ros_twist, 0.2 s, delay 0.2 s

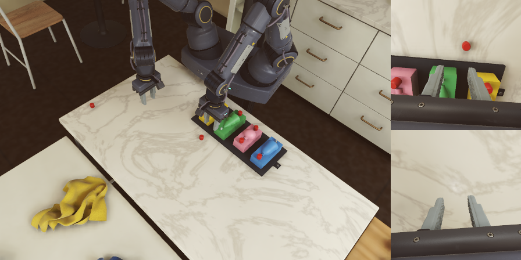R 460 -159 961, -1 0 -100, 99 -14 -1, 38. L 410 119 956, -1 1 -100, -18 -98 0, 38. Base. Camera 1134 477 1956, -52 -31 -79, -57 82 5

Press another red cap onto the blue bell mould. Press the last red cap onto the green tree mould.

right_twist: {linear: {x: 0.132, y: -0.251, z: -0.003}, angular: {x: 0.00, y: -0.04, z: -1.47}}
right_gripper: {position: 0.038}
left_twist: {linear: {x: 0.022, y: -0.023, z: -0.073}, angular: {x: 0.00, y: 0.00, z: 0.00}}
left_gripper: {position: 0.038}
cmd_vel: {linear: {x: 0.000, y: 0.000}, angular: {z: 0.00}}
